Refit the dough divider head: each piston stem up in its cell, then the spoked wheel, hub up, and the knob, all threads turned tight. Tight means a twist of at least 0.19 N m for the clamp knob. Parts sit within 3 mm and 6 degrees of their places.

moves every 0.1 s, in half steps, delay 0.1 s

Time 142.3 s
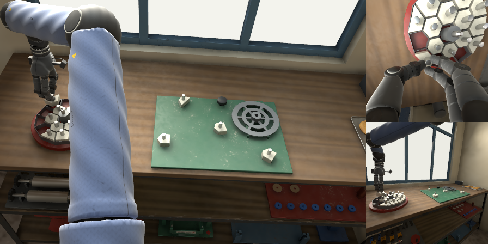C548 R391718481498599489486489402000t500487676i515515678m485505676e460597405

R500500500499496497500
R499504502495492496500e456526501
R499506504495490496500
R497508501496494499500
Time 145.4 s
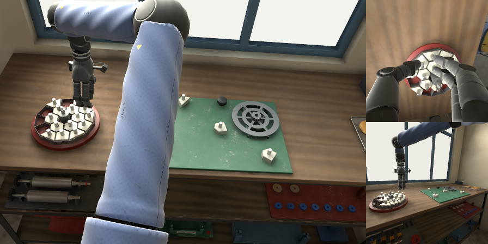C548 R436714470500599488489488401028t500474676i515525678m485524678e504588401

R631498466e606488471
R628498467498502499500e603492468
R631498466e600492463
R629498466500502500500e597492460
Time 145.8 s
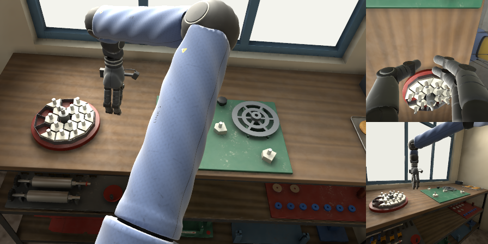C548 R463714464499599487488487402028t500474676i515525678m485524678e527585393

R628496467
R628496467
R631498466
R629496466501502498500e579496450
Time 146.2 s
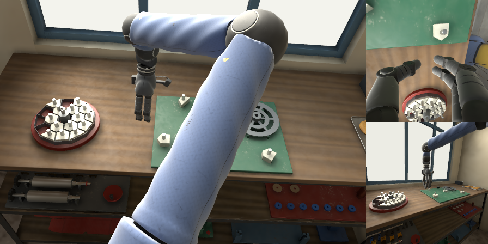C548 R491714457499599488488488401028t500474676i515525678m485524678e548583382

R626496467
R624496468e585522450
R625498469500502500500e588534448
R628500467e594548444
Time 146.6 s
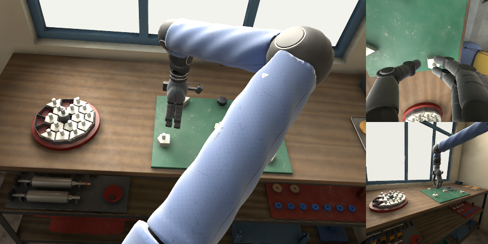C548 R518714450498599488487488402028t500474676i515525678m485524678e567585370

R629498466e583542443
R629496466501502498500e569526442
R628494467
R628496467
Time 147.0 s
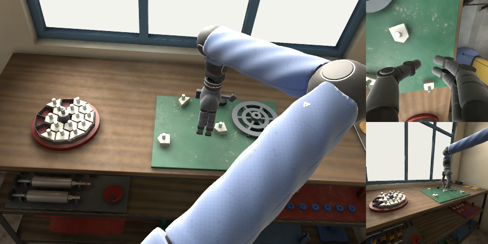C548 R546714443498599489485489402028t500474676i515525678m485524678e583590356

R628496467
R628498467501502498500e541512452
R628498467e536508455
R627498469e532512460
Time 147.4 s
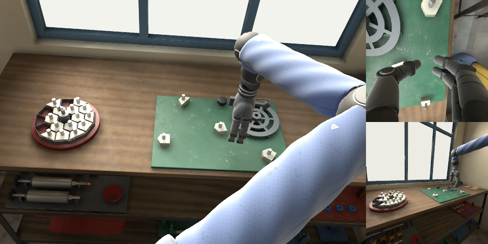C548 R573714437498599489485489402028t500474676i515525678m485524678e593593343

R619502471e527518467
R603506474501502498500e521518475
R574512480
R546518487e514530496
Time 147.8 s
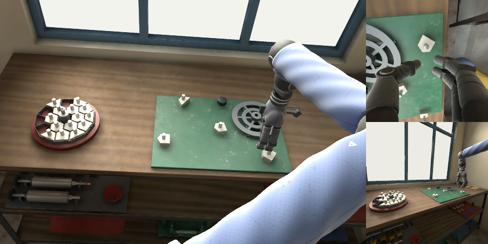C548 R595716431497599489484489402028t500474676i515525678m485524678e599595336

R521514494
hold
hold
hold
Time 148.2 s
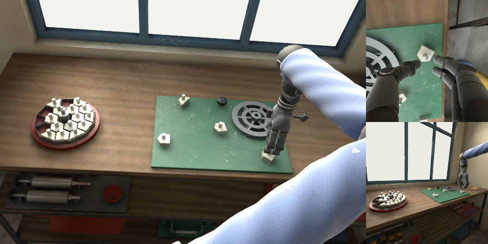C548 R598719431498599489484489402028t500474676i515525678m485524678e600598335

hold
hold
R496496499
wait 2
R496496499
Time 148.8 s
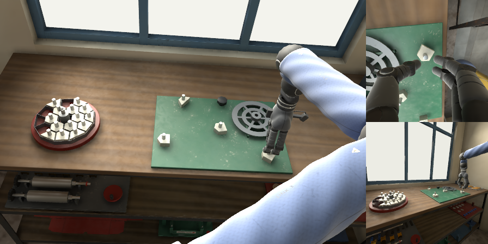C548 R598719431498599489484489402028t500474676i515525678m485524678e600598335

hold
R498498499t500503500i500496500m500497500
R501508498t500504500i500495500m500496500
R503520499t500504500i500495500m500496500
R503528499t500504500i500495500m500496500
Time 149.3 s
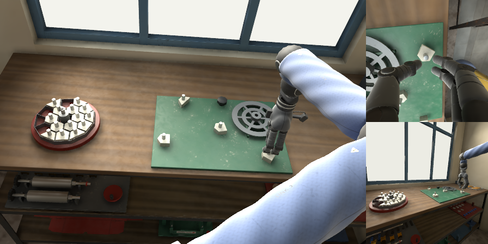C548 R598721431498599489484489402021t500477676i515521678m485521678e600599336

R500526500t500504500i500495500m500496500e501528515
R498518499500500500500t500504500i500495500m500496500e506532508
R499510497t500504500i500495500m500496500e506530506
R499502497t500504500i500495500m500496500e502518507
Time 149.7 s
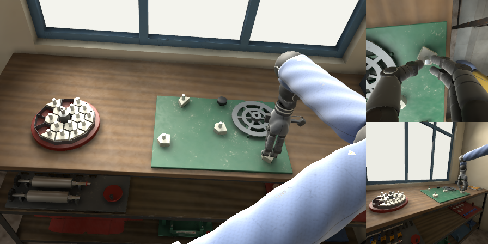C548 R599726431498599489484488402012t500482676i515516678m485517678e601604337

Rt500504500i500494499m500496500e500512506
Rt500504500i500498499m500496500
Rt500499500i500500499m500495500
hold
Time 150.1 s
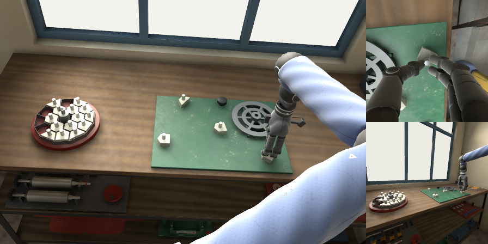C548 R599726431498599489484489402007t500484677i515515678m485512678e601605337

Rm500495500
Rt500502500m500500499
Rt500505499i500497499m500499499
Rt500508497i500494498m500498498
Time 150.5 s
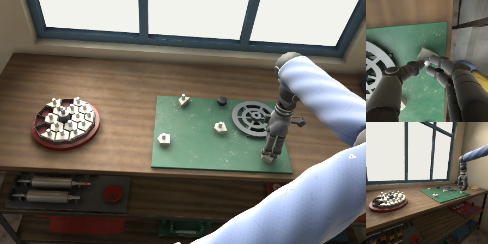C548 R598726431498599489484489402005t500484677i515515678m485509677e601605337

R499494497t500508497i500493498m500496499
R499474497
R494448498
R466426502500510500500i500492497e491474501
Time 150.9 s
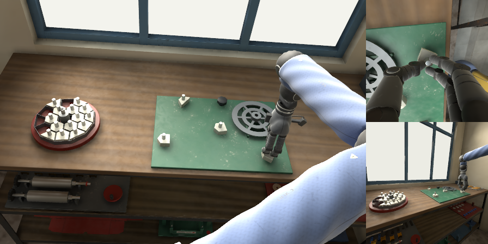C548 R598722431498599489484489402001t500487676i515515678m485506676e601603335

R434420504500520500500i500491497e483460507
R399436508498526499500e477464518
R375460508498530499500e479482527
R366484512498534499500e481500534
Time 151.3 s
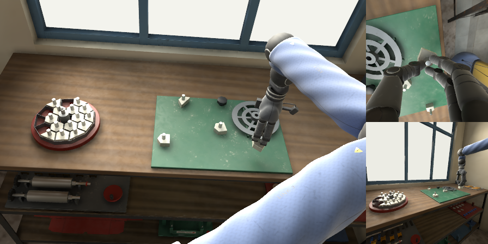C548 R579709433497599490467489406001t500487676i515514678m485505676e598596337

R364492513499534502500e480504538
R360498510499536502500e476504541
R360496510499538502500e476506543
R360496510499538502500e473506546
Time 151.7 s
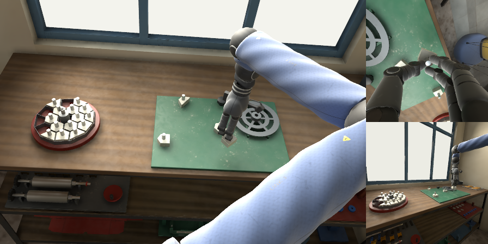C548 R551709436495599491444490418001t500487676i515514678m485505676e593595344

R360498510499538502500e470508549
R360498510499540502500e466510552
R360498512499540502500e463512555
R360498512499540502500e461512555
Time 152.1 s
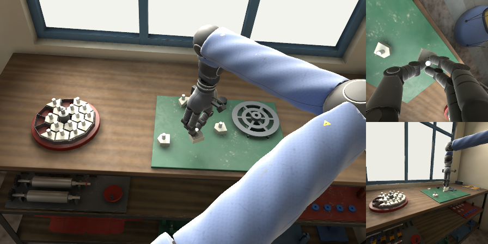C548 R523708439493599493423490437001t500487676i515514678m485505676e586595355

R360498510499540502500e456512557
R360496510501542503500e452510558
R360498512501542503500e447512561
R360498512499542502500e440512563
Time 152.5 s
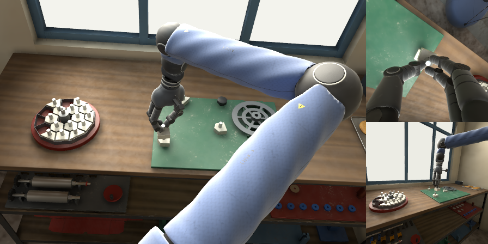C548 R494708441491599496408490462001t500487676i515514678m485505676e575596368

R360498512499540502500e436514563
R360496512501540503500e432514562
R360498510501540503500e425514562
R362498510500540500500e419514562
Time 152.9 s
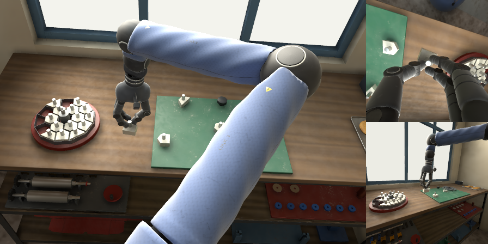C548 R465709444489599499401489491001t500487676i515514678m485505676e559597382

R362498510500540500500e411514562
R360498510502538501500e406512558
R360496510501536503500e403514555
R360498510501536503500e398516551
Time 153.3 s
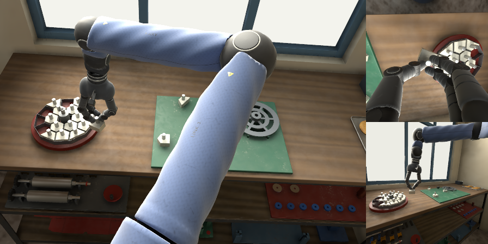C548 R436709447490599502402489518001t500487676i515514678m485505676e538599394

R360496510502536501500e390516549
R362500510500534500500e385518545
R362502510500532500500e380502535
R375514508502528501500t500505498i500490496e386506529
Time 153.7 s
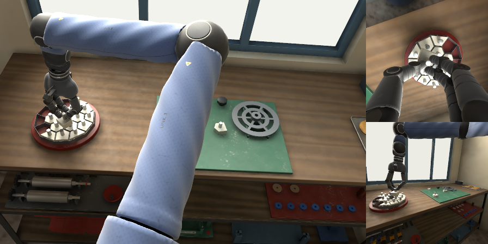C548 R407709449490599503410490542001t500487676i515514678m485505676e513600403

R393520508502524501500e402516523
R431532505502516501500
R466538502502510501500
R492528498
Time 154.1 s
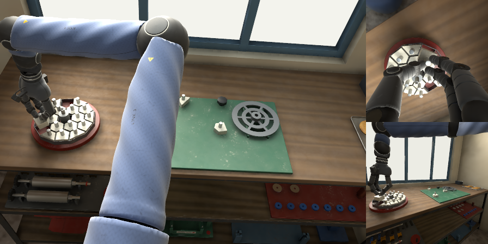C548 R391716451491599505416490553001t500486676i515514678m485505676e498604407

hold
hold
hold
R496498499
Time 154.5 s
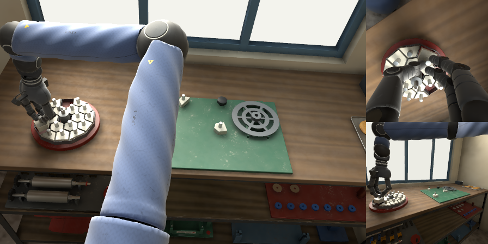C548 R391717451491599506416489554001t500486676i515514678m485505676e498605408

R497502497501500504500
R499506496502502507500
R501510496
R499510497501500503500
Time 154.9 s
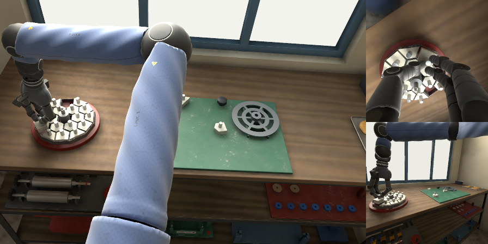C548 R391719450488599507417486554001t500486676i515514678m485505676e501607408

R496510499
R498510499
R499510497
R499508497
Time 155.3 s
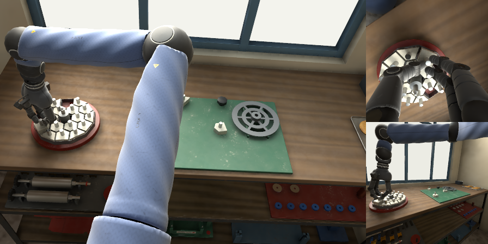C548 R391721450487599507417486554001t500486676i515514678m485505676e501609408

R499508497
R498510499
R498510499
R498508499
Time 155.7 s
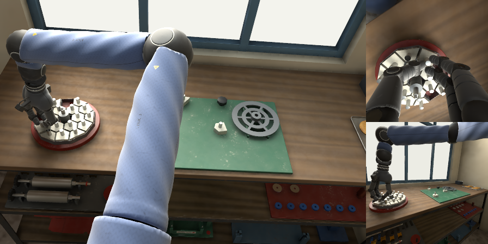C548 R391724451487599507417486554001t500486676i515514678m485505676e501611409

R497506497
hold
hold
hold
R499498497t500503499i500494498
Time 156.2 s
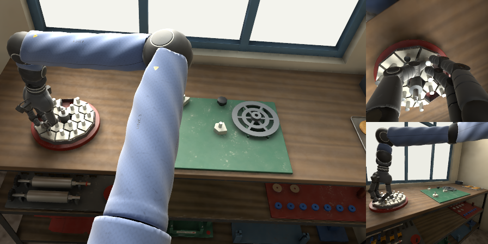C548 R391725450487599507417485554001t500486676i515514678m485505676e501612409

R499496497t500501500i500499500
Rt500499500i500501500m500501500
R498490499t500498500i500502500m500503500
R498468499t500496499i500503499m500504500e499480496
R509446499500502500500t500494500i500505500m500508501
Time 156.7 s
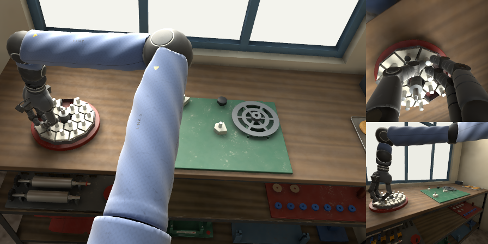C548 R391722451487599507417485554006t500484676i515516678m485507676e501610408

R548442494500508500500t500489500i500509500m500515501
R593452492498512499500t500492500i500507500m500514501
R624470493499516497500t500495500m500511501e606484471
R633484492499518497500e612490466
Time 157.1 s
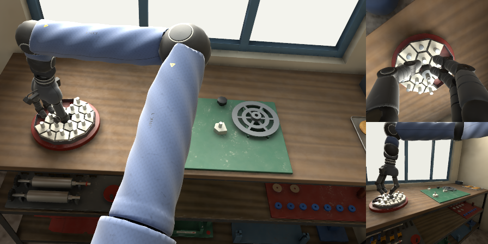C548 R408713450488599508422486560026t500474676i515524678m485522677e517604403

R633494490499518497500m500503501e613498463
R633498492499518497500e610502459
R633498492499520497500e607504454
R633498492499520497500e593474446
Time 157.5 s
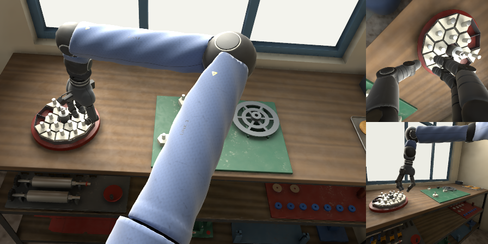C548 R437712448490599509431486571028t500474676i515524678m485524678e541603394

R633498490499520497500e588468440
R633494492499520497500e591482439
R633496490499520497500e592508441
R635498493499520497500e589510438
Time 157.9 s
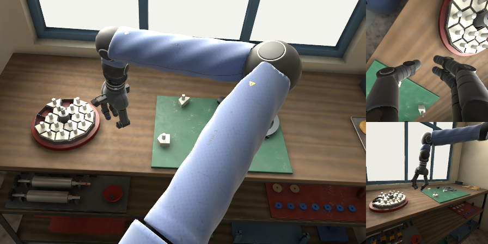C548 R465712447492599510442487580028t500474676i515524678m485524678e561599381

R635500493499520497500e583510436
R631502491499518497500e580512435
R618508492499516497500e568522444
R603514493499514497500e555522453
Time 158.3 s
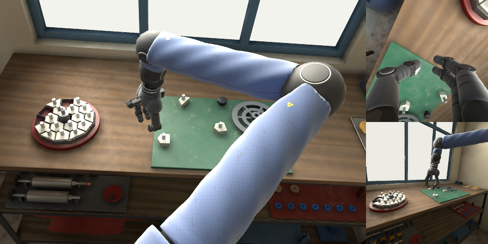C548 R493713445494599510452488587028t500474676i515524678m485524678e578602367

R571524495499510497500
R539528498
R513520498501502498500
hold
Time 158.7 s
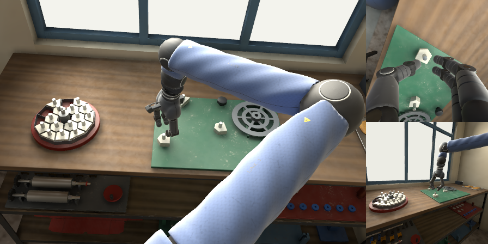C548 R504719445495599510457489589028t500474676i515524678m485524678e583606363

hold
hold
R497510497t500503500i500496500m500496500
R497522497t500504500m500495500
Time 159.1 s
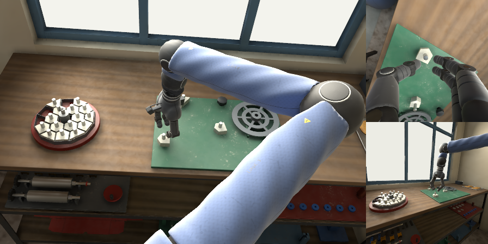C548 R504719444495599510457489589027t500474676i515524678m485524678e583606363

R497530497i500496500m500495500
R499526497t500504500i500496500m500495500
R499520497t500504500i500496500m500495500
R499510497i500496500m500495500
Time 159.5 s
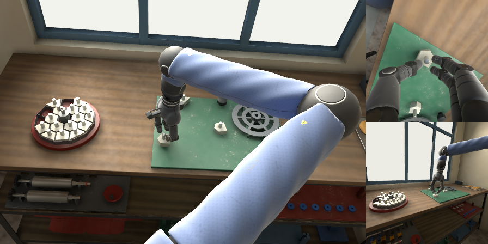C548 R504726444495599510457489589016t500480676i515519678m485518678e583609364

Rt500504500i500495500m500495500
Rt500504500i500496500m500495500
Ri500495500m500495500
Rt500504501i500495500m500495500
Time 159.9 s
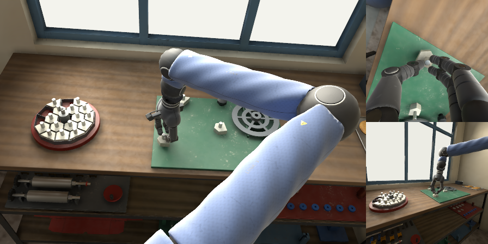C548 R504726444495599510457489589007t500484676i515515678m485512678e583610364

Rt500499500i500500499m500494500
Rt500502499i500498499m500499499
Rt500505497i500496498m500498498
Rt500508497i500494498m500497498
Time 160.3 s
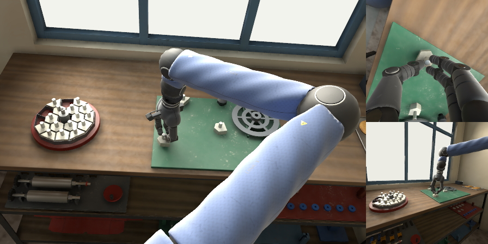C548 R504726444495599510457489589004t500484676i515514678m485508677e583610364

Rt500507497m500497498
R498492499t500506498i500493498
R498476499e499486497
R494454500500498500500m500499500
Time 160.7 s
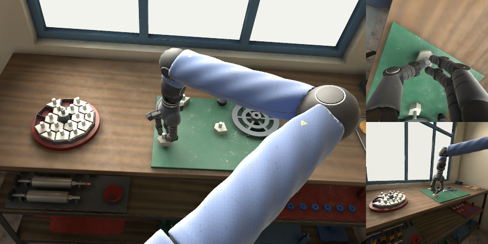C548 R504725444495599510457489589001t500486676i515514678m485505676e583609364

R475432507500488500500
R451422516500474500500i500492497
R421434531500462500500e442460542
R395458540498454499500e421466563
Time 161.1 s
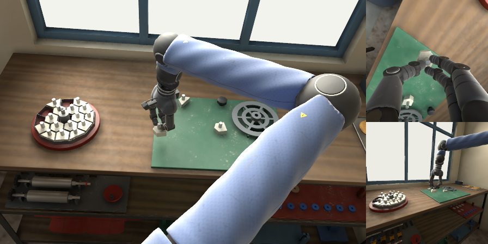C548 R495711448493599509443488581001t500486676i515514678m485505676e577601368

R382480546498450499500e410480572
R380490546500448500500e408490571
R383496544502448501500e405492566
R383494544502446501500e402492563
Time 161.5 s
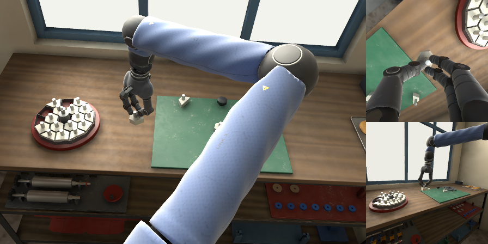C548 R471709458491599505417490555001t500486676i515514678m485505676e557596382

R380496546502444501500e394496563
R380496546502444501500e389496559
R380498546502444501500e382496555
R380498546501444503500e377498549
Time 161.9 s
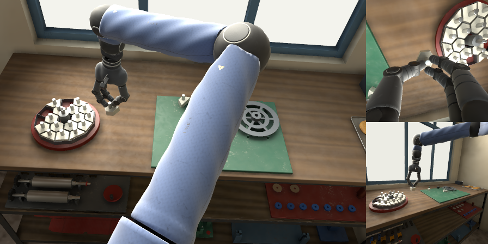C548 R446709468490599501402490517001t500486676i515514678m485504676e533594395

R380498546501446503500e370500545
R380498546502448501500e364500538
R381500544502450501500e359506535
R383506544502452501500e357514528
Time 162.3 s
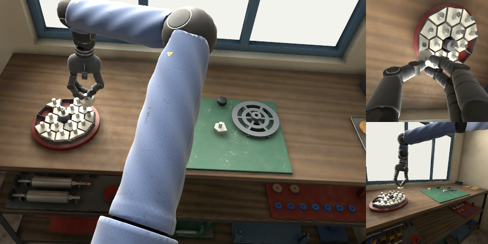C548 R421709478489599496403489479001t500486676i515514678m485504676e504593403

R397516539502460501500e369522521
R416524532502468501500e390528515
R450532518502480501500
R479534506502490501500
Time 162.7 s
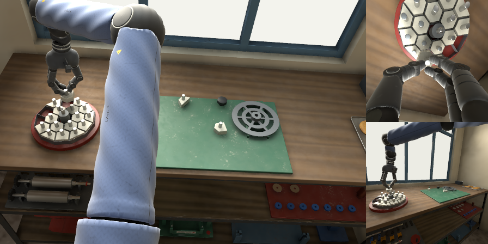C548 R404714485490599493411489456001t500486676i515514678m485504676e481597406

R498524499
hold
hold
hold
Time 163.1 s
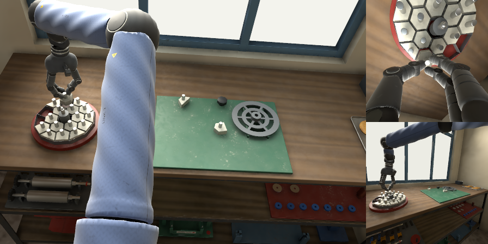C548 R403718485490599494412488455001t500486676i515514678m485504676e481599407

hold
hold
hold
R499498497
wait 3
R499500497500496500500
R499504497499492502500
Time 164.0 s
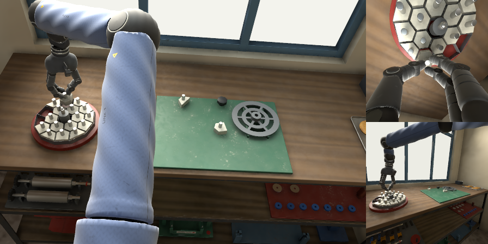C548 R403718485490599494412488455001t500486676i515514678m485504676e481599407

R499506497497492501500
R499508497
R496510499
R498510499
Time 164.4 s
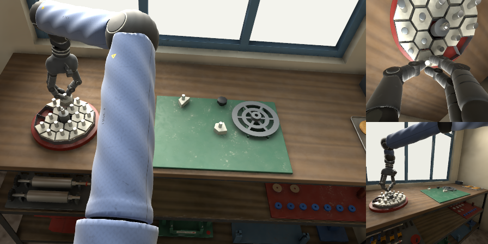C548 R403720485490599492414487451001t500486676i515514678m485504676e481601407

R501510498
R501510498
R499510497
R497508497
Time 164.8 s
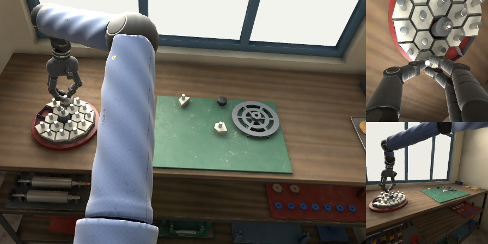C548 R403722485490599493414487451001t500486676i515514678m485504676e481603408

R499508497
R498506499
R498504499
hold
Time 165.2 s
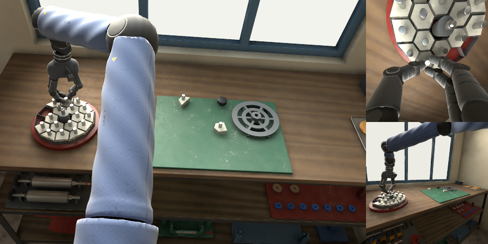C548 R403724485490599492414487451001t500486676i515514678m485504676e481604408

hold
Rt500503499i500495498
R499498497t500501500i500499500
R499496497t500499500i500501500m500502500
R499492497t500497500i500503500m500503500
R499470497t500496500i500504500m500505500
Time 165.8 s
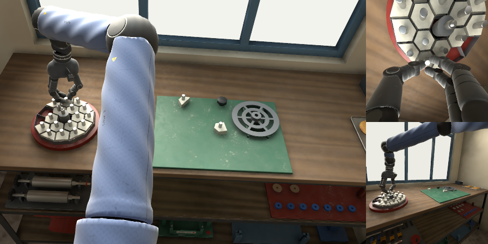C548 R403724485490599492414487451004t500485676i515516678m485506676e481603408

R510448495t500492500i500507500m500512501
R552448489500504500500t500491501i500508500m500516502e545466489
R598466483500508500500m500514502e588470486
R628480482500512500500e614480484
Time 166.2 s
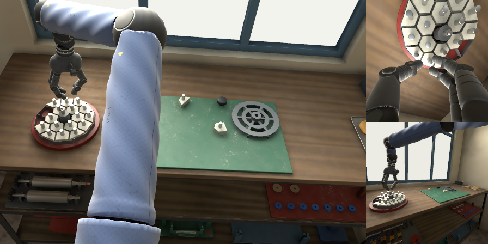C548 R414715483490599494412488454023t500476677i515523678m485520677e492596405

R633490479500512500500m500504501e617490481
R632496481500514500500t500499500e612494477
R630498481500514500500
R631496479498514499500m500501500
